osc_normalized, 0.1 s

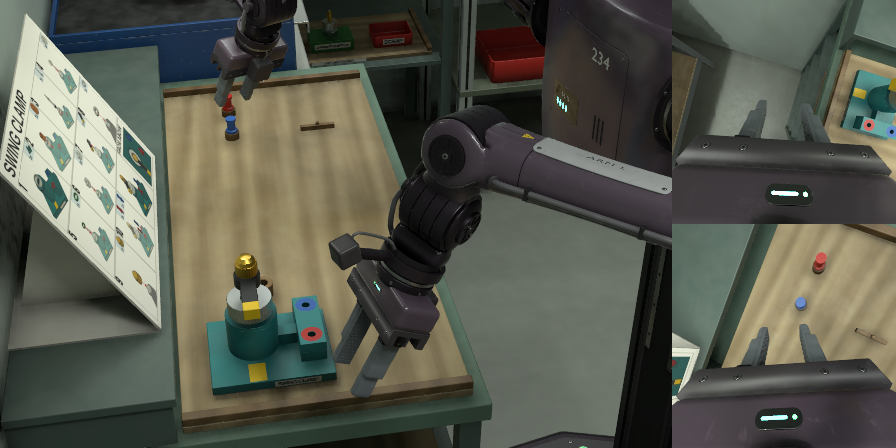R 463 -520 128, 24 -37 -90, -94 -31 -13, 40. L 536 224 189, 46 0 -89, 0 -100 0, 45. Base. Camera 833 1047 1010, -26 -77 -58, -94 35 -3

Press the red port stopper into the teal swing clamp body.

[-0.036, -0.138, -0.051, -0.029, 0.020, 0.083, 0.27, 0.000, 0.000, 0.000, 0.000, 0.000, 0.000, 0.18, 0.000, 0.000, 0.000]
